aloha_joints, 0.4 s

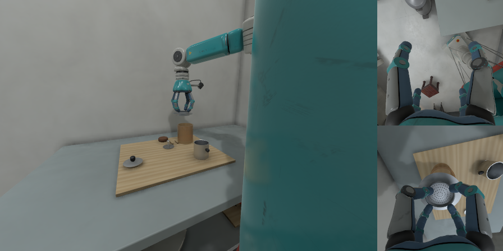R joints 92 94 -96 79 -71 83 92, 442 -577 168, 0 1 -100, 0 100 1, 43, tips 0 -25 120, 31 0 122, 0 31 122, -31 0 122. L joints 112 45 -72 95 -64 98 -13, 410 87 306, 0 0 -100, 0 -100 0, 126, tips 0 73 123, 73 0 123, 0 -73 123, -73 0 123. Torso joints 408. Head -60 14. Camera 124 -81 232, 49 -84 -23, -87 -50 0
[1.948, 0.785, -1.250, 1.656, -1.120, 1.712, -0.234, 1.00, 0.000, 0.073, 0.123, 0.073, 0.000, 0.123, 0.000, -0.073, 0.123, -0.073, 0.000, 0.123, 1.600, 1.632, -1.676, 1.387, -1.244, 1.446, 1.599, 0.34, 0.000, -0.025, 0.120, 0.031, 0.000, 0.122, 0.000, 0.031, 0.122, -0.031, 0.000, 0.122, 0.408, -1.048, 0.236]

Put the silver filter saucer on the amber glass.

[1.951, 0.784, -1.250, 1.654, -1.119, 1.714, -0.234, 1.00, 0.000, 0.073, 0.123, 0.073, 0.000, 0.123, 0.000, -0.073, 0.123, -0.073, 0.000, 0.123, 1.599, 1.652, -1.771, 1.439, -1.232, 1.345, 1.599, 0.22, 0.000, -0.025, 0.120, 0.019, 0.000, 0.118, 0.000, 0.019, 0.118, -0.019, 0.000, 0.118, 0.407, -1.048, 0.236]
